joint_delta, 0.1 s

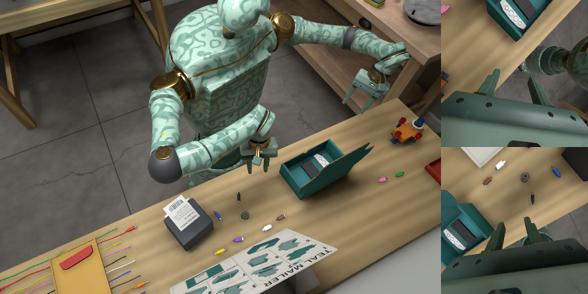R joints 114 38 -98 128 124 -108 158, 400 -142 133, 18 -9 -98, -55 -83 -2, 41. L joints 66 59 -36 108 151 -136 28, 440 291 161, -6 -35 -93, -93 -32 18, 60. Torso joints 300. Base. Camera 714 -529 1027, -43 33 -84, 63 78 -2

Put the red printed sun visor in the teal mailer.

R527602472557515490515500 L501500499501500500501500 B500500500
